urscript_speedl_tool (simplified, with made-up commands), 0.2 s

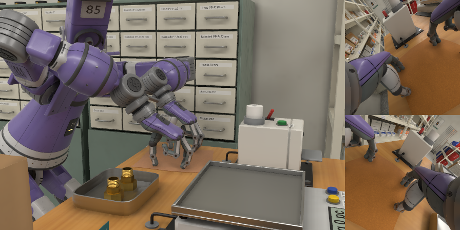R -9 323 936, 1 100 4, 99 0 -16, 60, tips 15 9 124, 24 84 125, 7 84 125, -10 40 66. L 31 324 1090, -1 100 -3, -94 0 33, 60, tips 15 -9 124, 24 -84 125, 7 -84 125, -10 -40 66. Camera 333, 0 20 98, 100 0 0

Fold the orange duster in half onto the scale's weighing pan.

right: speedl(in_tool([-0.003, -0.004, 0.006, 0.00, 0.00, 0.00]), a=5)
right: rq_move(94)
right: set_thumb([0.000, 0.000, 0.000])
right: set_index([0.000, 0.000, 0.000])
right: set_middle([0.000, 0.000, 0.000])
right: set_ring([0.000, 0.000, 0.000])
left: speedl(in_tool([0.000, 0.002, 0.007, 0.00, 0.00, 0.00]), a=5)
left: rq_move(95)
left: set_thumb([0.000, 0.000, 0.000])
left: set_index([0.000, 0.000, 0.000])
left: set_middle([0.000, 0.000, 0.000])
left: set_ring([0.000, 0.000, 0.000])
